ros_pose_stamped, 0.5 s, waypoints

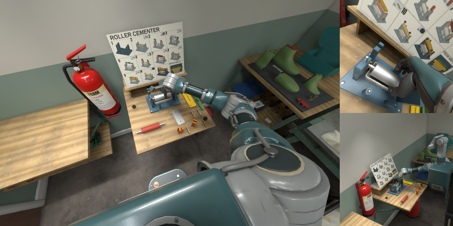R 624 -151 81, 1 -1 -100, 100 4 1, 54, tips 15 13 125, 21 81 126, 4 81 126, -13 81 122, -27 83 109. Base. Head -19 59. Camera 118 -26 689, 48 -16 -86, -32 -95 0
pose: {position: {x: 0.6237, y: -0.1514, z: 0.0806}, orientation: {x: 0.692, y: 0.722, z: -0.001, w: 0.005}}
gripper: {position: 0.0536}
thumb: {thumb_x: 0.0147, thumb_y: 0.0127, thumb_z: 0.1246}
index: {index_x: 0.0206, index_y: 0.0810, index_z: 0.1257}
middle: {middle_x: 0.0036, middle_y: 0.0814, middle_z: 0.1258}
ring: {ring_x: -0.0127, ring_y: 0.0812, ring_z: 0.1216}
little: {little_x: -0.0270, little_y: 0.0831, little_z: 0.1090}
base: {forward: 0.0000, left: 0.0000, turn_left: 0.000}
head: {pan: -0.328, tilt: 1.033}

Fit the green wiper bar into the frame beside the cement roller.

pose: {position: {x: 0.6008, y: -0.1960, z: 0.1829}, orientation: {x: 0.700, y: 0.712, z: -0.026, w: 0.041}}
gripper: {position: 0.0530}
thumb: {thumb_x: 0.0148, thumb_y: 0.0126, thumb_z: 0.1242}
index: {index_x: 0.0205, index_y: 0.0818, index_z: 0.1257}
middle: {middle_x: 0.0036, middle_y: 0.0804, middle_z: 0.1248}
ring: {ring_x: -0.0127, ring_y: 0.0811, ring_z: 0.1216}
little: {little_x: -0.0269, little_y: 0.0831, little_z: 0.1090}
